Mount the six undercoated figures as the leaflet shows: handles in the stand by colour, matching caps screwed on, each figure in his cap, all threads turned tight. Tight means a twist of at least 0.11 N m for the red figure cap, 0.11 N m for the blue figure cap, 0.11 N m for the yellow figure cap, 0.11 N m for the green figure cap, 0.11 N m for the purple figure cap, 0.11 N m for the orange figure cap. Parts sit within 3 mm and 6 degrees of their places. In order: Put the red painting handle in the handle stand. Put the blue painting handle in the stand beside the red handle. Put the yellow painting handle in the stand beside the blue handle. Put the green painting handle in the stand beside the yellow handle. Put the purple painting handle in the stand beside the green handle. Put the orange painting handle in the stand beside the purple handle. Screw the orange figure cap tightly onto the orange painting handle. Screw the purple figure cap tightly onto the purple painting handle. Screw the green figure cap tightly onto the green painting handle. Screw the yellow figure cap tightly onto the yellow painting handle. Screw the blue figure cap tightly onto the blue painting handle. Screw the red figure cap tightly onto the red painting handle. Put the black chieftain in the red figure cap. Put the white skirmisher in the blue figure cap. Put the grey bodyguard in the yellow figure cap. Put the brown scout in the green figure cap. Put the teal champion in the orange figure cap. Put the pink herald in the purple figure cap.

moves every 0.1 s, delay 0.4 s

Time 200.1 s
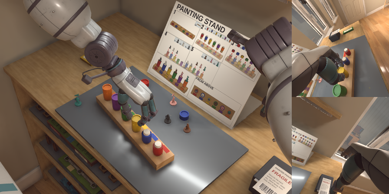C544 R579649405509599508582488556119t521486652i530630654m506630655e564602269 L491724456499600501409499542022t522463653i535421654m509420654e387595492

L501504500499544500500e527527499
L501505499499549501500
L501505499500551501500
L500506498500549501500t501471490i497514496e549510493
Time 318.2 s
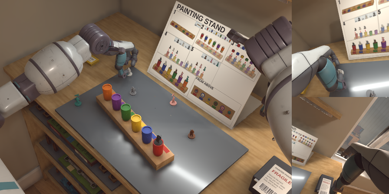C544 R579649405509599508582488556119t521486652i530630654m506630655e564602269 L484743534520598493457502410021t524471633i525413635m509445593e374709443

hold
hold
L500501500t500497500i501503500
L500500500t500493500i501507500
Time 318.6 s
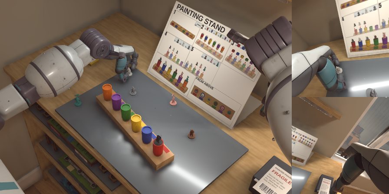C544 R579649405509599508582488556119t521486652i530630654m506630655e564602269 L484747534520598493457503410021t524471633i525413635m509445593e374710441

Lt500490500i501509500
Lt500499500i499500500
Lt500501500i500499500m500500498
Li500500499m500500496
Li500502500
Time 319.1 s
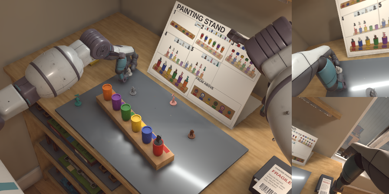C544 R579649405509599508582488556119t521486652i530630654m506630655e564602269 L484747534520598493457502410017t524468633i526417635m509445593e374710441

Lt500499500m500500497
Li500501500m500500498
Li500501500m500500504
Lt500496500i501504500
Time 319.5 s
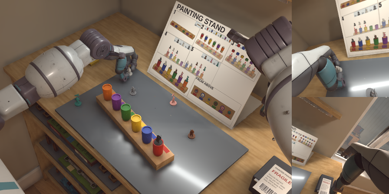C544 R579649405509599508582488556119t521486652i530630654m506630655e564602269 L484747534520598493457503410013t524465633i526419635m509445591e374710441

Lt500496500m500500504
Li500503500
Lt500501500i500501500
L500500500t500500499i500501499m500500498
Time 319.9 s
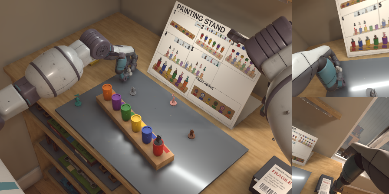C544 R579649405509599508582488556119t521486652i530630654m506630655e564602269 L484747534520598493457503410011t524464633i526421635m509446590e374710441

Lt500499499i500502499m500500496
hold
Lm500500497
Lm500500498
